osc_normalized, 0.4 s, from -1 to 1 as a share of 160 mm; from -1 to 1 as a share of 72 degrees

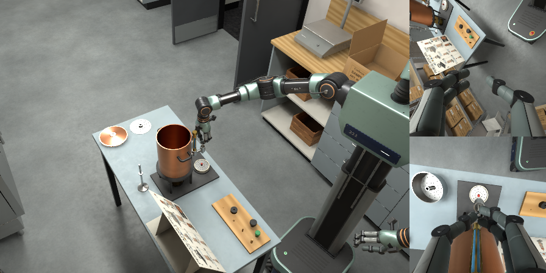R 374 -681 1019, -1 0 -100, 1 100 0, 1, tips 0 -9 145, 12 10 146, -12 7 146. L 419 193 1208, 22 -53 -82, -42 70 -57, 28, tips 0 23 145, 12 -22 147, -12 -22 146. Base. Camera 1246 203 2363, -49 -48 -73, -73 68 3

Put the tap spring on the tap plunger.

[-0.004, 0.013, -0.068, 0.005, -0.005, 0.000, 0.99, 0.000, 0.000, 0.000, 0.000, 0.000, 0.000, 0.000, 0.000, 0.000, 0.000, 0.000, 0.000, 0.000, 0.000, 0.000, 0.54, 0.000, 0.000, 0.000, 0.000, 0.000, 0.000, 0.000, 0.000, 0.000, 0.000, 0.000, 0.000]
